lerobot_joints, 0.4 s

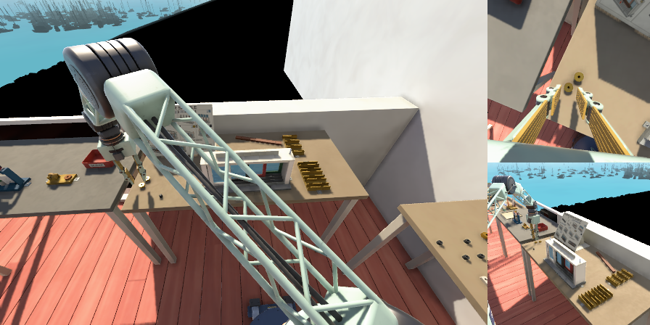R joints -45 61 65 -1 55 27, 727 704 74, -1 -2 -100, 32 -95 1, 43. Torso joints 149. Base. Camera 62 205 782, 72 -5 -69, -7 -100 0
{"j1.pos": -45.4, "j2.pos": 61.0, "j3.pos": 65.1, "j4.pos": -0.5, "j5.pos": 55.0, "j6.pos": 27.0, "grip.pos": 24, "t1.pos": 148.5, "forward.pos": 0.0, "left.pos": 0.0, "turn_left.pos": 0.0}

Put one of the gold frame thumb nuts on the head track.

{"j1.pos": -45.3, "j2.pos": 61.7, "j3.pos": 66.2, "j4.pos": -0.1, "j5.pos": 52.0, "j6.pos": 26.7, "grip.pos": 24, "t1.pos": 148.7, "forward.pos": 0.0, "left.pos": 0.0, "turn_left.pos": 0.0}
